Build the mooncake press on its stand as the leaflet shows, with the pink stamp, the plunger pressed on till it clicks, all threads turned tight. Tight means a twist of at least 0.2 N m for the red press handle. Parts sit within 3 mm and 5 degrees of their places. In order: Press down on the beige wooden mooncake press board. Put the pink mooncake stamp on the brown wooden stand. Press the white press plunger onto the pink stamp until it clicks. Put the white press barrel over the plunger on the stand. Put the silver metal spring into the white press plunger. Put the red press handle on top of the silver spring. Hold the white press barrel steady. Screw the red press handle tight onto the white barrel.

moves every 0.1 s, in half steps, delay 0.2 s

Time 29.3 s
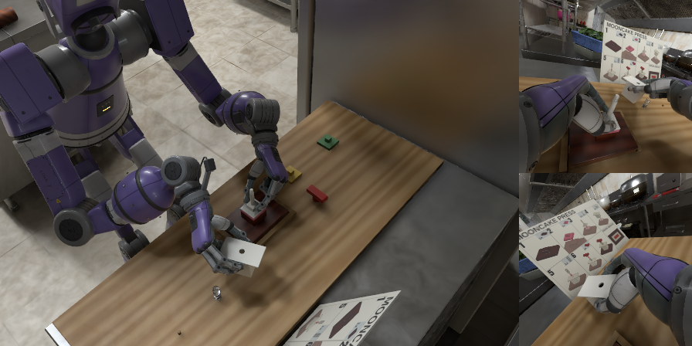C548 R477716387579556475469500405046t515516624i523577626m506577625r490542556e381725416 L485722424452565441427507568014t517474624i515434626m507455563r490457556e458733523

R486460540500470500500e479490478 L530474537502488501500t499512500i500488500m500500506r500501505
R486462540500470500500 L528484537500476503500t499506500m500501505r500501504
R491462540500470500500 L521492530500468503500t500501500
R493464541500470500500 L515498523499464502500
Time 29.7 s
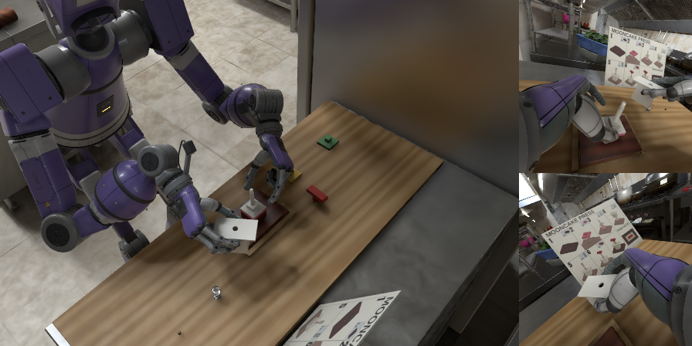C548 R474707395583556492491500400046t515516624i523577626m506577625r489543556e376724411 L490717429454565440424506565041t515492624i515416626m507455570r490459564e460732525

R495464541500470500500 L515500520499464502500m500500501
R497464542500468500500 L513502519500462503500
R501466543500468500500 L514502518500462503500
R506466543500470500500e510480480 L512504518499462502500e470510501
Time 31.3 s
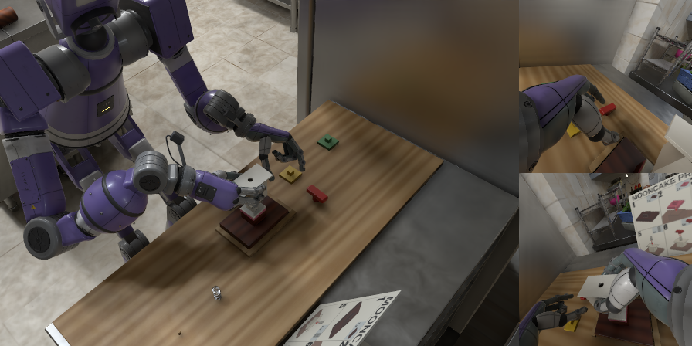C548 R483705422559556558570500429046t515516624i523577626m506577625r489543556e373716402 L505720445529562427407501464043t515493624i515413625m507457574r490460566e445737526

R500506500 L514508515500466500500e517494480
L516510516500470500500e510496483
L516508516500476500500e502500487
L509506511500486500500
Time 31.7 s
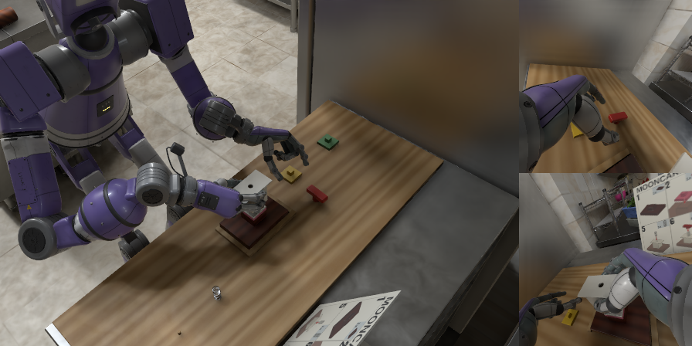C548 R483709422557556561573499432046t515516624i523577626m506577625r489543556e370717402 L509721449547562437419500441043t515493624i515413625m507457574r490460566e448736523

R500498500
L502500501
hold
R500502500
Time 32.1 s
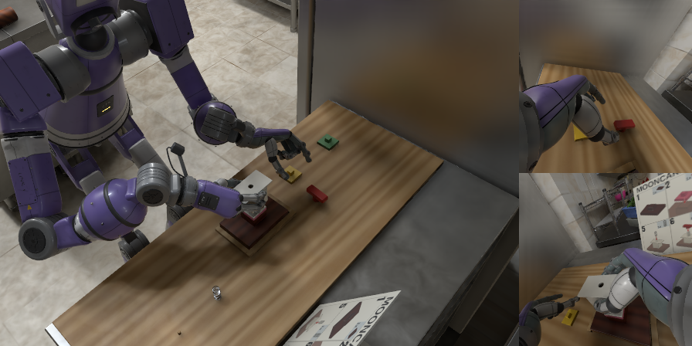C548 R483709422557556561573499432046t515516624i523577626m506577625r489543556e370717402 L511722452554562442427500432043t515493624i515413625m507457574r490460566e448736521

R502512501499502502500
R502524501
R502530501500502500500
R500532500
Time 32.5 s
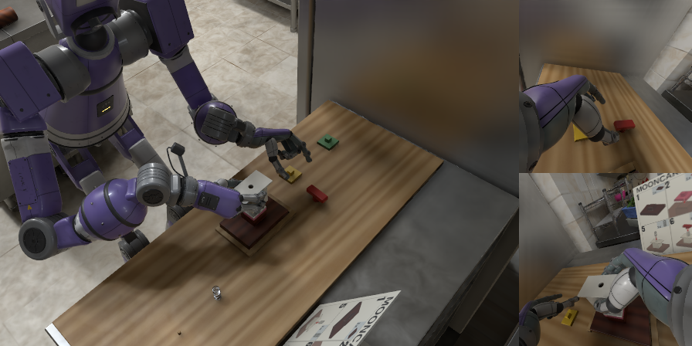C548 R483709422557556560573499431046t515516624i523577626m506577625r489543556e370717402 L511722452554562442427500432043t515493624i515413625m507457574r490460566e448736521

R500534500
R500532500
R500532500
R500530500
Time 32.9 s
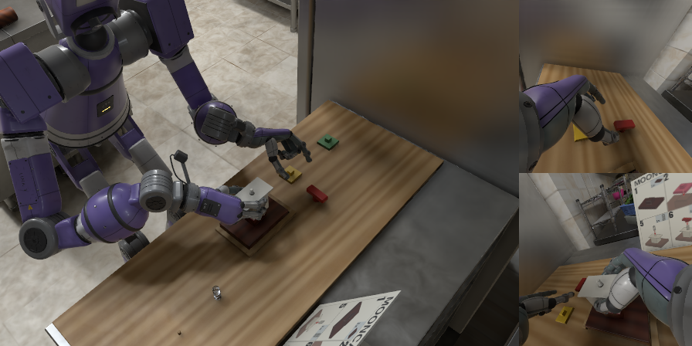C548 R483716422558556560572499431046t515516624i523577626m506577625r489543556e369720404 L511722452554562442427500432043t515493624i515413625m507457574r490460566e448736521

R500528500
R500522500
R500512500
hold
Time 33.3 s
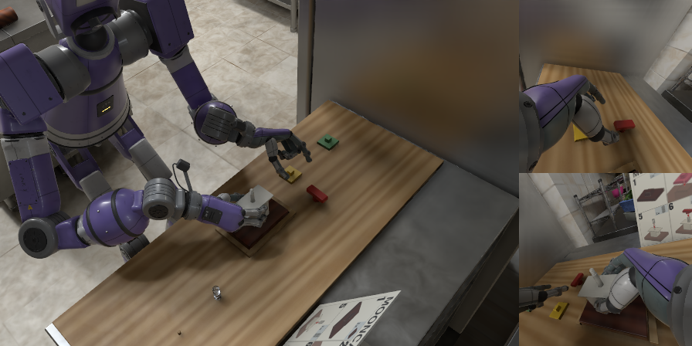C548 R483723422557556560572499431046t515516624i523577626m506577625r489543556e367722406 L511722452554562442427500432043t515493624i515413625m507457574r490460566e448736521

hold
R500500500t500510499i500494499m500494499
Rt499500500i500499500m500499500
Rt500499500i500501500m500501500
R500498500t500499500i500502500m500502500
Rt500499500i500503500m500502500
R498498499t500498500i500503500m500503500
R495492494t500493500i500508500m500508500r500499504
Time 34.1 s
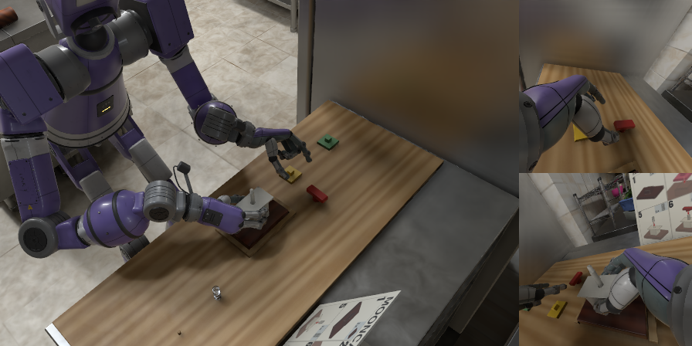C548 R483724422557556560572500431050t515513624i524578626m506578626r489543556e366722407 L511722452554562442427500432043t515493624i515413625m507457574r490460566e448736521

R486486485t500490500i500511500m500511500r500499505
R475476473499500502500r501499505
R465466460497500505500r501499505
R455458446490502510500r500499505
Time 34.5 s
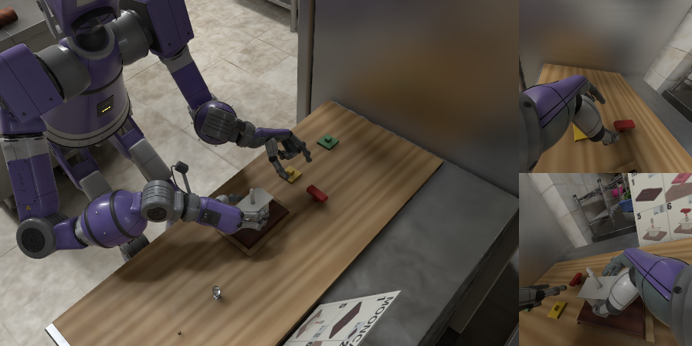C548 R482722421558556560572499431064t515507625i524587626m506586626r489542559e365721405 L511722452554562442427500432043t515493624i515413625m507457574r490460566e448736521

R447454433483504517500r500499504
R448464426478504521500e470440449
R451474418478504521500e472438453
R456490417479506522500
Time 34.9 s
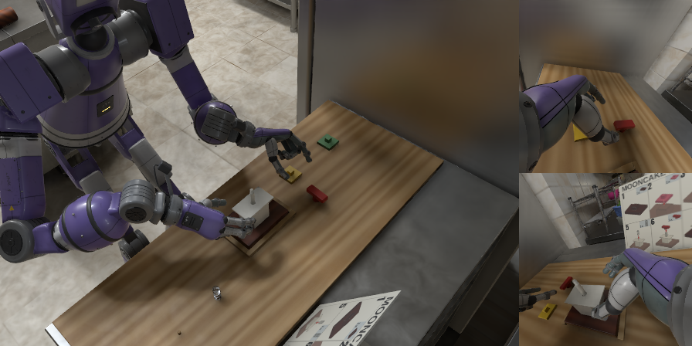C548 R473715410554564554571500429073t515503624i524591626m506590626r490541565e359714397 L511722452554562442427500432043t515493624i515413625m507457574r490460566e448736521

R458498411478506524500
R464508410478504524500
R469518409481504523500
R472524409481506523500
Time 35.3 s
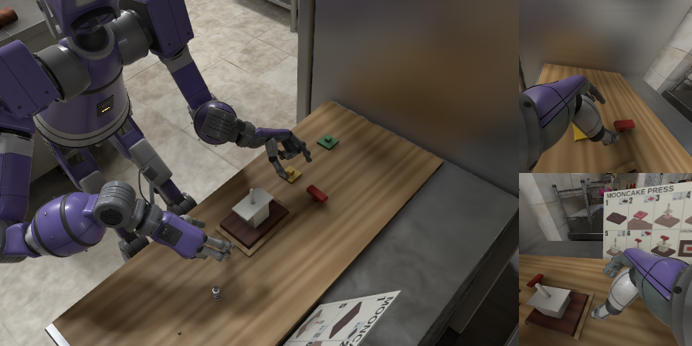C548 R462712391544580541568499427073t515503624i524591626m506590626r490540566e354702389 L511722452554562442427500432043t515493624i515413625m507457574r490460566e448736521

R475526415479506522500
R478524425483504517500
R485520445489502512500
R492510467
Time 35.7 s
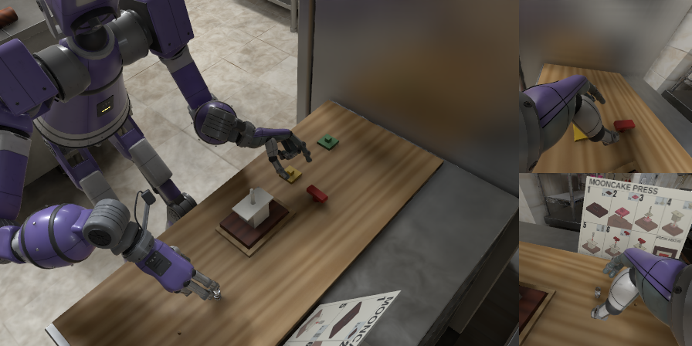C548 R456717372531591527565500424073t515503624i524591626m506590626r490540566e353697386 L511722452554562442427500432043t515493624i515413625m507457574r490460566e448736521

R497504490498502503500
hold
hold
R500500500
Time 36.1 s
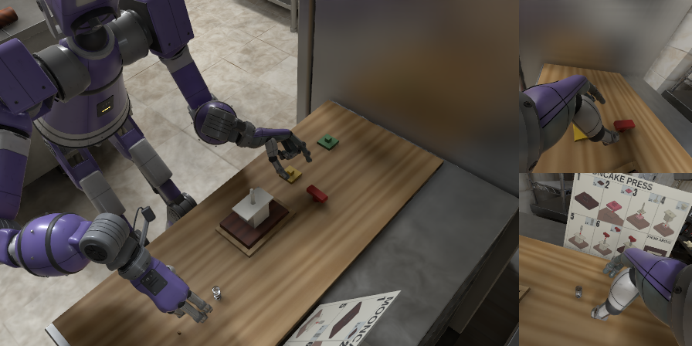C548 R453720364526594522565500424073t515503624i524591626m506590626r490540566e353696386 L511722452554562442427500432043t515493624i515413625m507457574r490460566e448736521

hold
R502502501t500505500i500496500m500495500
R507506505
R510510507i500496500m500495500
R511512508t500504500i500496500m500495500
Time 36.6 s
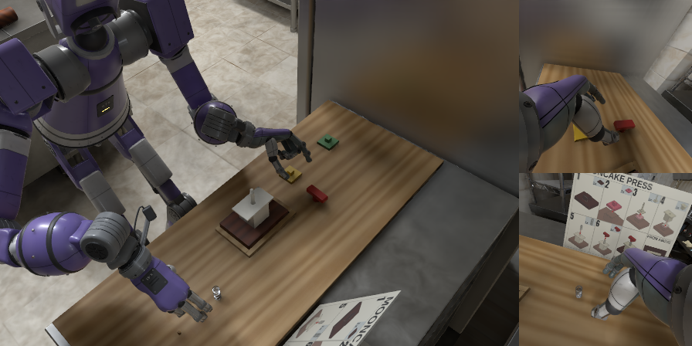C548 R453720364526594522564500423068t515505624i524589626m506588626r490540566e353696386 L511722452554562442427500432043t515493624i515413625m507457574r490460566e448736521

R513514512t500504500i500496500m500495500
R515516513t500504500i500496500m500495500
R515516513t500504500i500495500m500495500
R515516510t500504500i500495500m500495500
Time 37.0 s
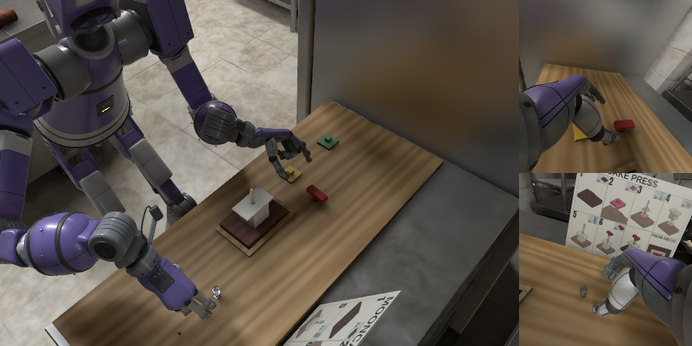C548 R456723366526594522564500423058t515510624i524584626m506582626r490540566e355697386 L511722452554562442427500432043t515493624i515413625m507457574r490460566e448736521

R515516513t500504500i500495500m500495500
R515516513t500504500i500495500m500494500
R515516513t500504500i500495500m500494500
R515516510t500504500i500495500m500494500
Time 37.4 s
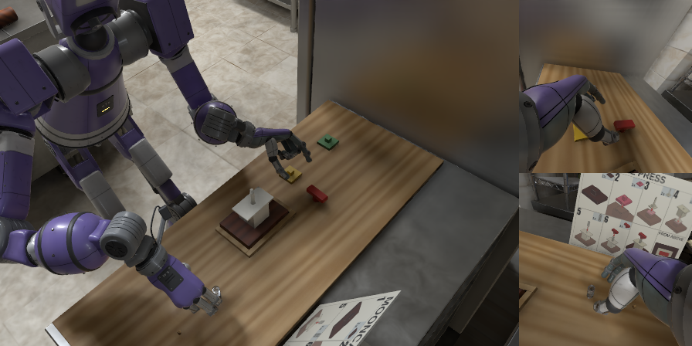C548 R459726369526594522564500423047t515514624i524578626m506575626r490540566e358699387 L511722452554562442427500432043t515493624i515413625m507457574r490460566e448736521

R513516509t500504500i500494500m500494500
R510514510t500504500i500494500m500494500
R507510507t500505500i500494500m500494500
R507506505t500505500i500494500m500494500
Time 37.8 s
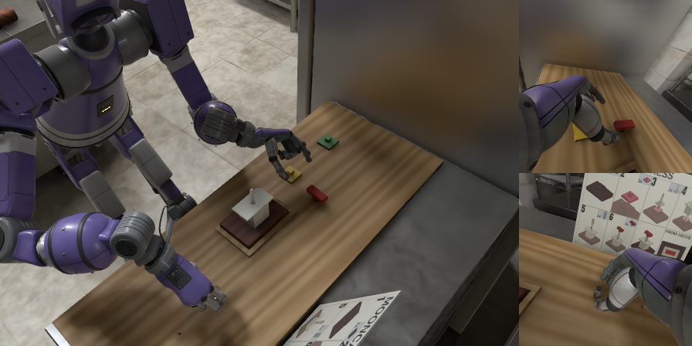C548 R462729371526594522564500423035t515519624i524571626m506568626r490540566e360702389 L511722452554562442427500432043t515493624i515413625m507457574r490460566e448736521

R505504503t500505500i500494500m500494500e501496498
R503504502t500505500i500494500m500494500
R502504501t500505500i500494500m500494500
Rt500505500i500494500m500494500
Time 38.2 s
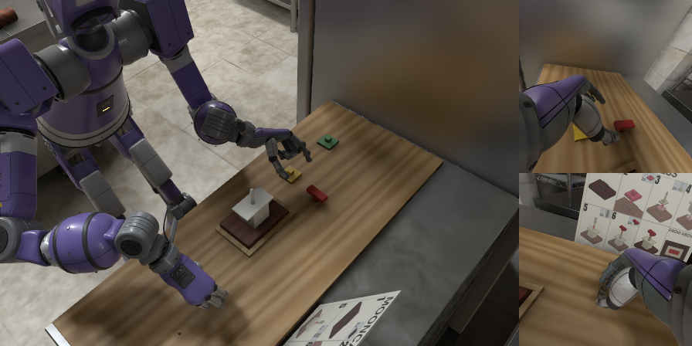C548 R463731372526594522564500423022t515525625i524563626m506560626r490540566e361702389 L511722452554562442427500432043t515493624i515413625m507457574r490460566e448736521

Rt500506500i500494500m500494500
Rt500501500i500494500m500499499
Ri500493500
Rt500507498i499498498m500495497
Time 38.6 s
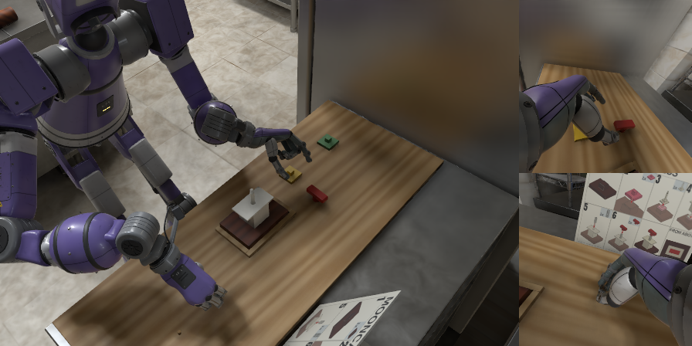C548 R464731372526594522564500423011t515529625i524556626m506555627r490540566e362702389 L511722452554562442427500432043t515493624i515413625m507457574r490460566e448736521

Ri499499498r500500498
Rt501508498m500495499r500500497
Rm500496499
Rr500500497
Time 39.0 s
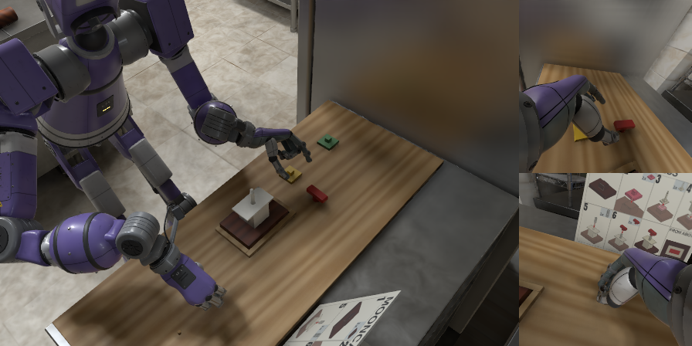C548 R464731372526594522564500423011t515529625i524555625m506555626r490540565e362702389 L511722452554562442427500432043t515493624i515413625m507457574r490460566e448736521

Rr500501498
R500492503
R500478503
R503456510500498500500
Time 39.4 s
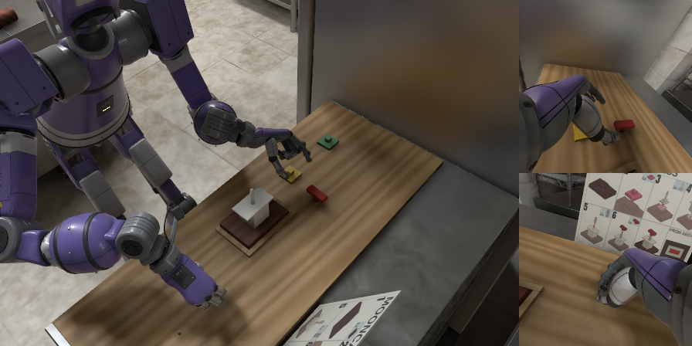C548 R464731372526594522564500423011t515530624i524556625m507555626r490541561e361702389 L511722452554562442427500432043t515493624i515413625m507457574r490460566e448736521

R510436524
R519428543500496500500
R526428560499496502500
R531434574500494503500
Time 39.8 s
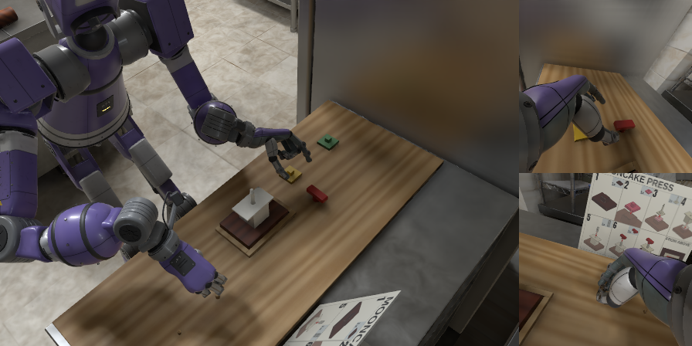C548 R465721376526594522565500424010t516530624i524556625m507555626r490541561e363700388 L511722452554562442427500432043t515493624i515413625m507457574r490460566e448736521

R533440580500494503500
R534442583500494503500e564478504
R534448583e566476508
R536450587500494500500e571476514
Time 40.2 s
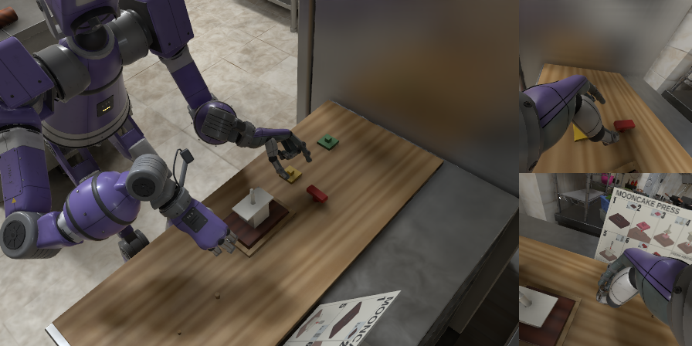C548 R472707392524594523568501427010t516530624i524556625m507555626r490541561e375696387 L511722452554562443427500432043t515493624i515413625m507457574r490460566e448736521

R536454590500494500500
R535460589500494503500
R536472587500494503500
R527492569
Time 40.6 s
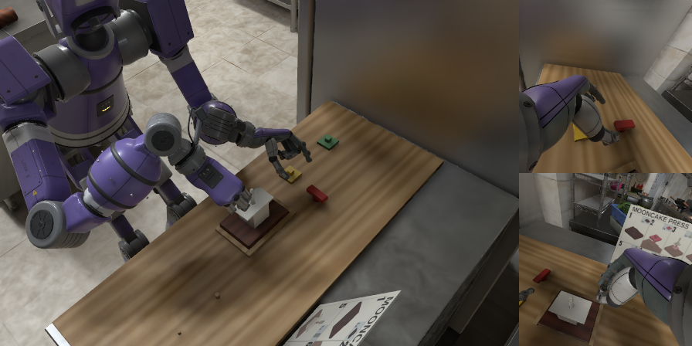C548 R479697410523594524571501429010t516530624i524556625m507555626r490541561e389691390 L511722452554562443427500432043t515493624i515413625m507457574r490460566e448736521

R515514538500498500500
R505520513
R502512504
hold
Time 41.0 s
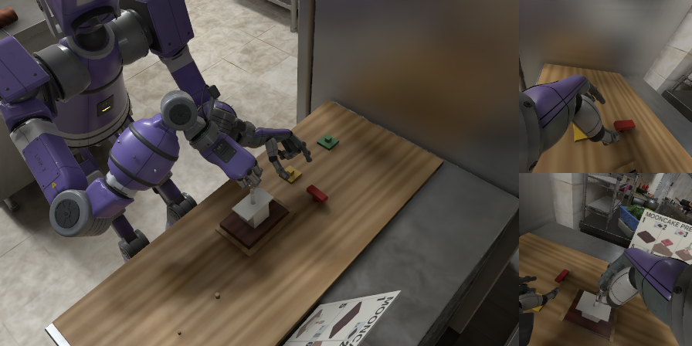C548 R484696422521595524572502431010t516530624i524556625m507555626r490541561e400690395 L511722452554562442427500432043t515493624i515413625m507457574r490460566e448736521

L500500500
hold
R500506497498500503500 L503504495t500495500i500505500
R501516498494500508500 L512512487e512498497
R501522498493500510500 L521520478499500502500i500505500e527492500
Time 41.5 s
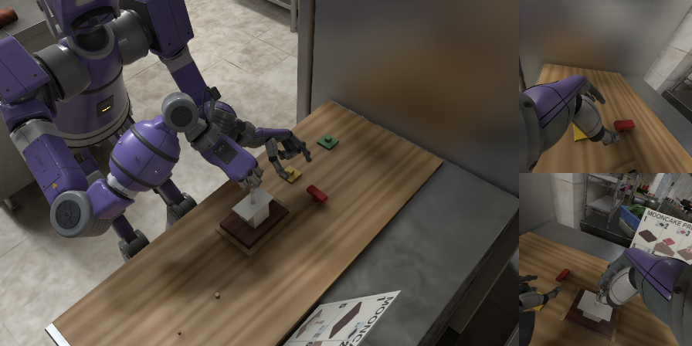C548 R484697422521595524572502431010t516530624i524556625m507555626r490541561e400691396 L511722452554562442427500432043t515493624i515413625m507457574r490460566e448736521

R501528498 L527524475t500496500i500505500e531490498
R501532498 L530528472i500505500e521492491
R501536498 L528528471t500497500i500505500e510494485
R498532499500500500500 L525526471t500496500i500505500e507494483
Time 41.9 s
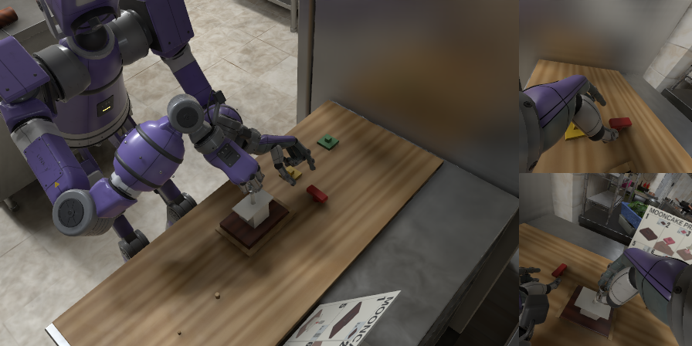C548 R484701422516597521572503431010t516530624i524556625m507555626r490541561e400691396 L515726448553562442427500432034t515488624i515420625m507457574r490460566e453735520

R499534502 L523524475t500496500i500505500e506496485
R500532500 L517518480t500496500i500505500e504498488
R500526500 L512510487t500496500i500505500e503498492
R500520500 L507506493t500496500i500506500
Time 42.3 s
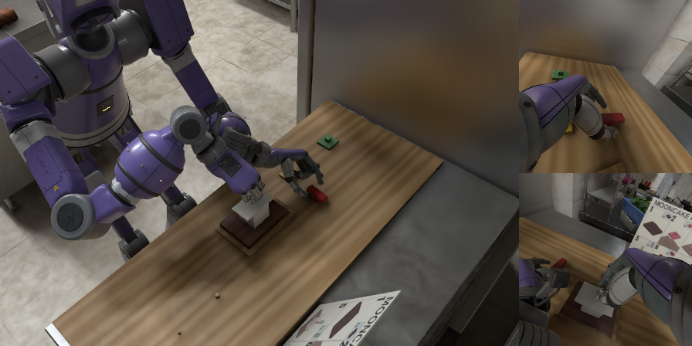C548 R484709422516597521572503431010t516530624i524556625m507555626r490541561e398695397 L521732442553562442427500432027t515483624i515426626m507457574r490460566e455734517

L504504498t500496500i500506500
Lt500496500i500506500
Lt500495500i500506500
Lt500495500i501506500
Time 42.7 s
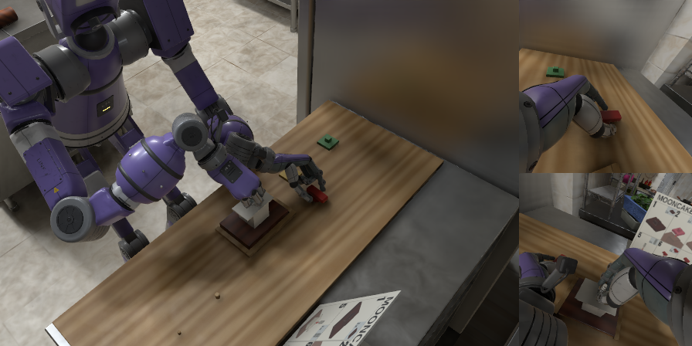C548 R484713422516596521572503431010t516530624i524556625m507555626r490541561e397697397 L522733440553562442427500432019t515479624i515433626m507457574r490460566e455733516

Lt500495500i501506500
Lt500495500i501506500
Lt500496499i500505498
Lt501488497i502512495m500500498r500500498
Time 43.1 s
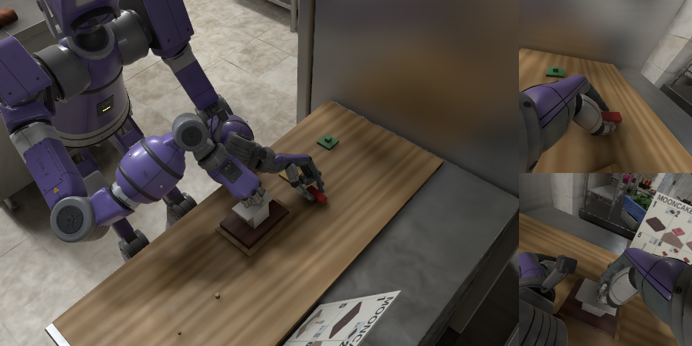C548 R484713422516596521572503431010t516530624i524556625m507554626r490541561e397697397 L523733440553562442427500432011t515474625i516439626m507457574r490460566e455733516

Lt501481494i503519492m500500497r500500497
Lt501479493m500500497
Rt500503500i500499500m500498500 L500492500t502479493i504519492m500500497r500500497
R500498500t500499500i500499500m500499500 L500476500m500500497r500500497
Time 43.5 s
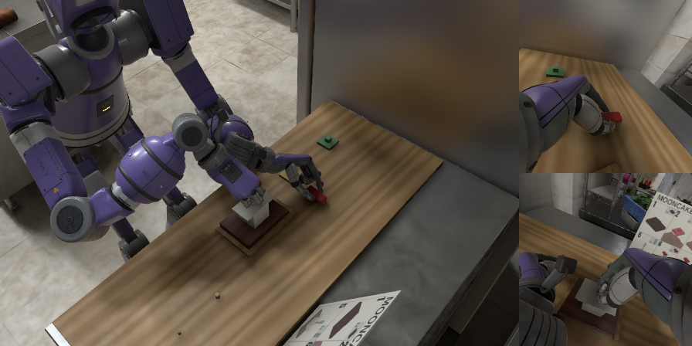C548 R484713422516596521572503431010t516530624i524556625m507554626r490541561e397697397 L523733440553562442427500432009t515473624i516441625m507456572r490459564e455733516

Ri500501500m500501500 L494458498498508499500t502480494i503520492m500500497
Rt500499500i500502500m500502500 L488446496500520500500m500500497r500499497
Rt500498500i500503500m500503500 L483444493500530500500e526492521
Rt500497500i500503500m500503500 L480452490500536500500t504480494m500500497r500499497
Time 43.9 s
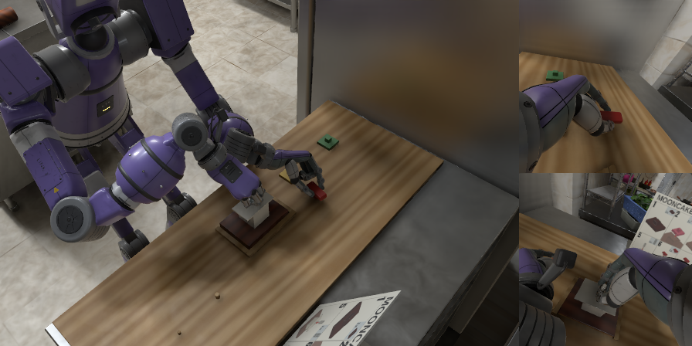C548 R484713422516596521572503431012t515528625i524556626m507554626r490541561e397697397 L522729440552561441425499434008t514472624i519441626m507456569r490459560e456733515

R498492499t500492500i500510500m500512499r500499502 L475460490500538500500
R498480496t500488500i500515500m500518499r500499503 L474462489500540500500m500500497r500499498
R489472487501500498500t500485500i500518500m500520500r500499504 L472466487500540500500
R476470475506500495500t500484500i500518500m500519500e470490476 L472466487500540500500e528484530
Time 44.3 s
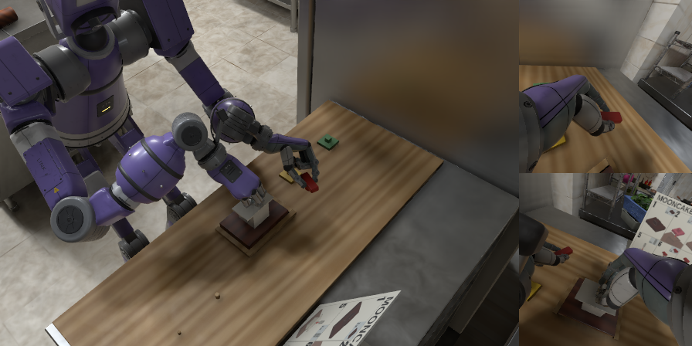C548 R484712422516596521572503431021t515525625i524561626m507560626r490541561e397697397 L517718437536562430411500454008t515472624i517441625m507456565r490458557e461731520

R467482467514500488500t500483500i500518500m499517500r500500502 L470468486500540500500m500499499e531482529
R469500468521500481500t500482500i500517500m499517500 L469468485500540500500e531482525
R474516474525500476500t500483498i499514500m500516499 L470470486499538502500
R478520479526500474500t500491498i500510499 L470468486499538502500
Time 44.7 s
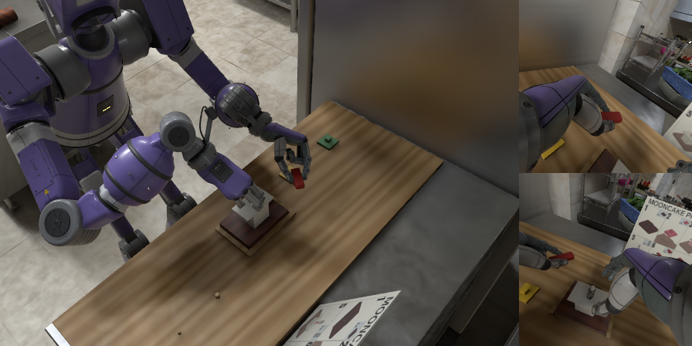C548 R480707417520594526572503431065t515505625i524585626m507585626r490540565e391696393 L510711434514562423402500482008t515472624i516441625m507456563r490457556e467728526

R478522479527502473500t500498500 L467470484500540500500
R480522480527502473500t500502501m500502500 L467472484500540500500
R480524480527500473500i500501500 L468472482500540500500
R480524480527500473500 L468474482500540500500
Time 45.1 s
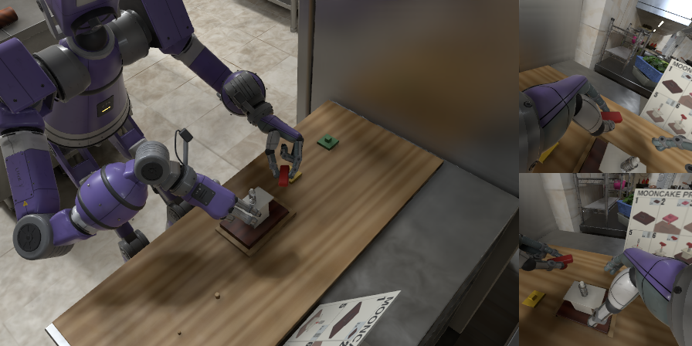C548 R475710413537583542573502431095t515490624i524600625m507601625r490540566e374705392 L503705431492562422400500510009t515472624i516441625m507455563r490457556e472724528

R481526482526502474500 L467476481499540502500
R481526482526502474500 L467476481499540502500
R480528480523502475500e438514517 L465482480500538500500
R480528480520502480500 L462488480500536500500
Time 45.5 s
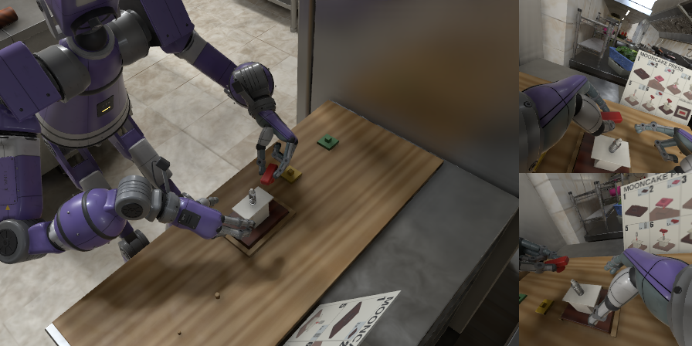C548 R472714410552565556573501431094t515493625i524601625m507601625r490540566e359712396 L494699427469562428408499538009t515472624i516441625m507455563r490457556e478720528

R486520485512500487500 L470502483500530500500
R493510493506500495500 L481518489500522500500
L492522494499512502500t504480494r500499500
L498514499
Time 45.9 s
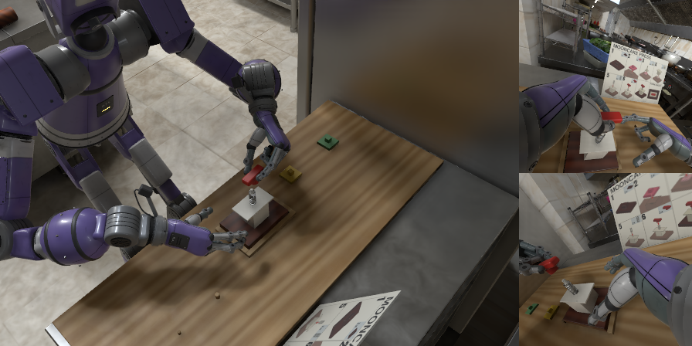C548 R468719406561548563572500431094t515493624i524601625m506601625r490540566e348714399 L486697424452562438421499561009t515472624i516441625m507455563r490457556e481716526

L500504500498502499500
hold
hold
hold
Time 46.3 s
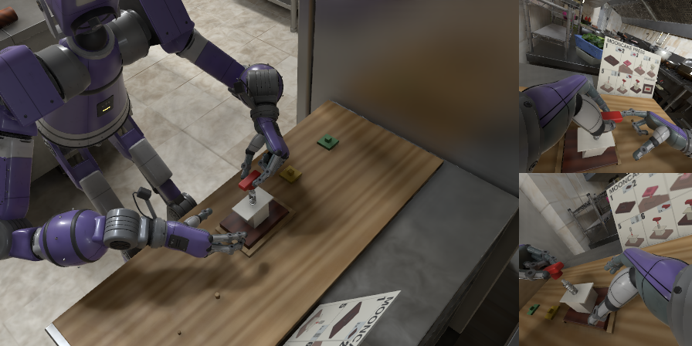C548 R468719406561547564572500431094t515493624i524601625m506601625r490540566e348714399 L485700423448561440424500565009t517472624i516441625m507455563r490457556e481717527

R510506510t500504500i500494500m500494500 L502504501502502497500t503470489i505528487
R519512521 L502510501503504495500t503465485i506533483
R528516530t500504500i500495500m500495500 L502516501t503464484i507534482
R531518532t500504500i500495500m500495500 L502518501501500498500
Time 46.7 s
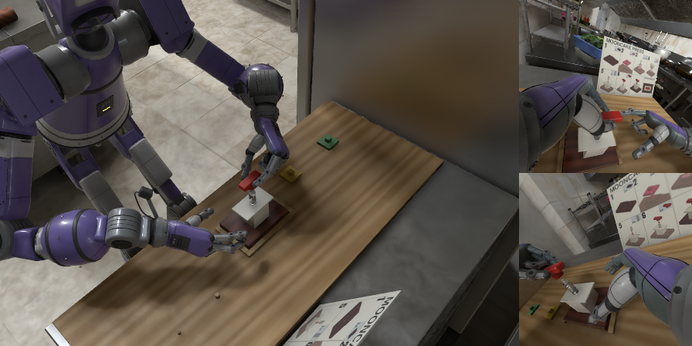C548 R469720407561547564572500431087t515495625i524597625m506598625r490540566e348715399 L485700423449563442425501566008t517471624i516441625m507455563r490456556e481717527

R533518533t500504500i500494500m500495500 L500516500
R532518535t500504500i500495500m500495500 L500512500
R530518534t500503499i500495500m500495500
R526516529t500503500i500494500m500495500
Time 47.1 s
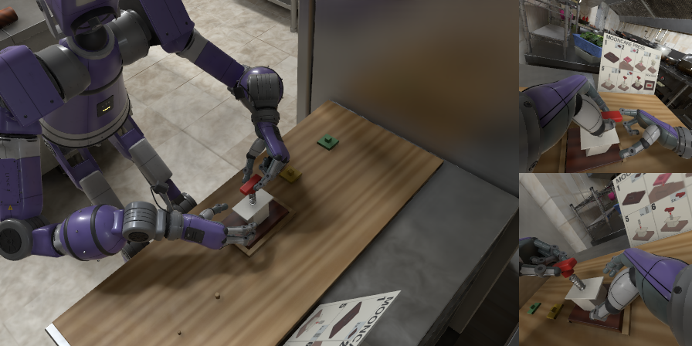C548 R476723414561547564572500431076t515500625i524590625m506592625r490540566e355719403 L485704423449564442426501567008t517471624i516441625m507455563r490456556e480718528

R519510518t500504500i500495500m500495500 L500502500
R511506513t500505500i500495500m500495500
Ri500495500m500495500
R502502501t500504500i500495500m500495500
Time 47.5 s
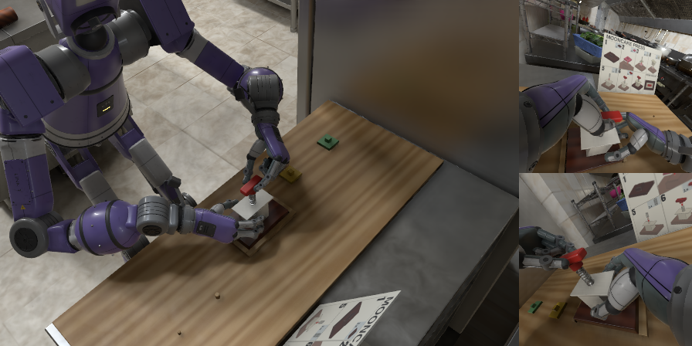C548 R481726419561547564572500431065t515505625i524584625m506586625r490540566e360723408 L486704423449564442425501567008t517471624i516441625m507455563r490456556e480718528

Rt499505500i500495500m500495500
Rt499505500i500495500m500495500
Rt500505500i500495500m500495500
Rt500505500i500501500m500495500 Lt502465485i507535481
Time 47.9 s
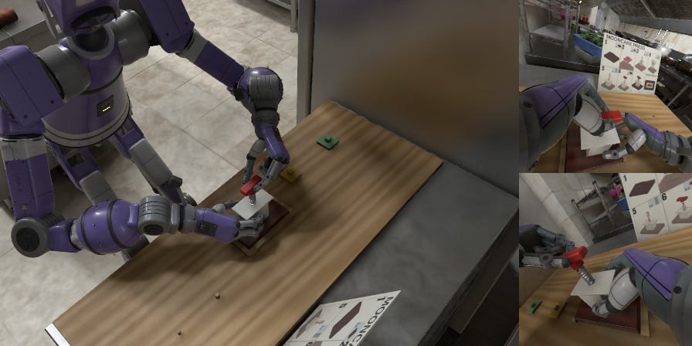C548 R481727420561547564572500431053t515510624i524578625m506579625r490540566e361724408 L486704423449564442425501567008t517471624i516441625m507455563r490456556e480718528

Rt500505500i500501500m500501500
Rt500507499i499495499m500497499
Rt501521496i499488498m500489497r500500497
Rt503533492i498481497m499482495
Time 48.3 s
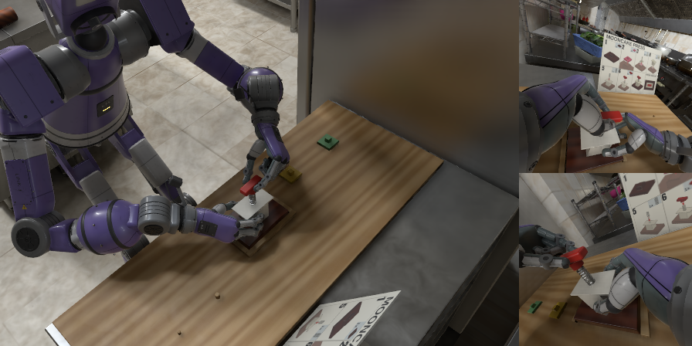C548 R481727420561547564572500431049t515514624i524578625m506578625r490540566e361724408 L486704423449564442425501567008t517471624i516441625m507455563r490456556e480718528

Rt503536490i498481496m499481494r500500497 Lt501473490i505528487
R500502500t503537490i498480496m499480494r500500497 L500500500t500490498i501510497
R500504500t504537489 Lt500501500i500499500
R500506500r500500497 L500500500t500501500
R500506500500500500500m500481494r500501497 Lt500501500i500498500
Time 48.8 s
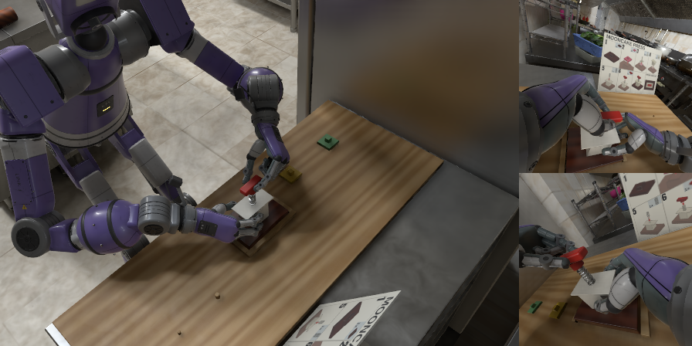C548 R481727420561547564572500431045t515516624i523576625m506576625r490540562e361724408 L485704424449564442425501567009t517472624i516441626m507455563r490456556e480718528

L498498499506502495500t500501500i500498500
Rt503537489r500501498 L500498497510504490500t500504499i500493499m500500502r500501501
L501496496516506484500t499509499i499488499r500502505
Rt502537489r500501498 L500496497521508481500t499513500i499484500m500501507r500501505
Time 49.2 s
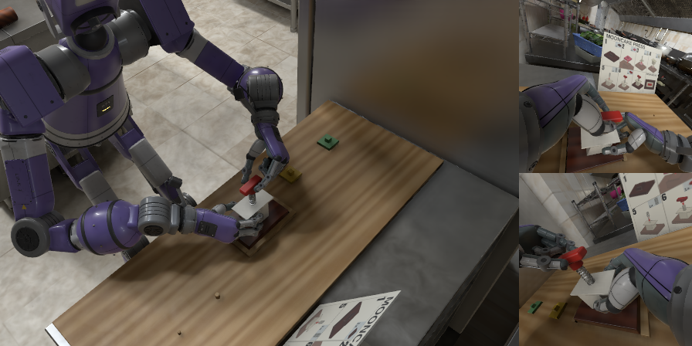C548 R481727420561547564572500431045t516516624i524575625m507575625r490541558e361724408 L485704424450566444426501567012t517474625i516438626m507455563r490456556e480718528

L500494497522510479500t499515500i500483500m500502508r500501505
L501496496521510478500t499510500m499501507r500501505
L502496494521508478500i500494500m499500504
L503496492522508479500m500499502r500501503
